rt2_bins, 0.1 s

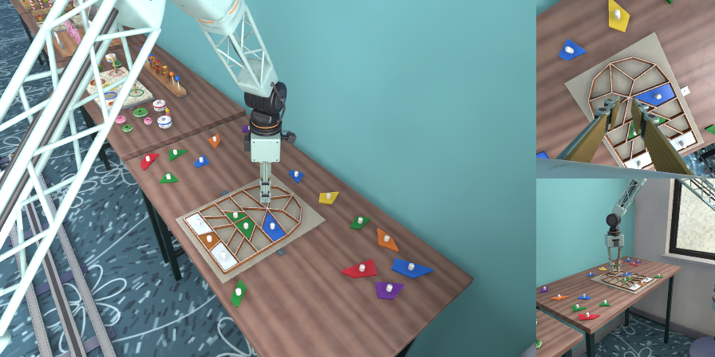R 766 302 81, -2 -1 -100, -60 -80 2, 29. Base. Camera 278 -363 863, 45 60 -66, 80 -60 0

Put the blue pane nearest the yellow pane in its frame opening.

0 145 134 128 129 128 127 212 128 128 128
